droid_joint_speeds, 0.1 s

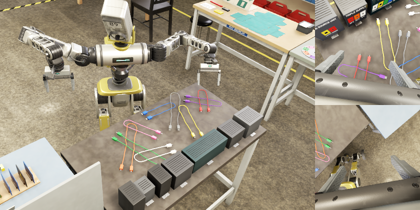R joints -2 119 25 114 125 -97 33, 321 -338 338, 0 0 -100, 0 -100 0, 110. L joints 99 141 -84 124 104 -75 -33, 200 514 207, 51 -7 -85, -24 -97 -7, 110. Torso joints 447. Base. Camera 1575 -192 1289, -73 21 -65, 21 97 8

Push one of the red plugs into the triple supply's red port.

[0.01, 0.00, 0.00, 0.00, 0.00, -0.01, 0.00, 0.00, 0.01, 0.30, 0.01, 0.02, 0.17, -0.12, -0.20, 0.00, -0.001, 0.000, 0.000, 0.00]
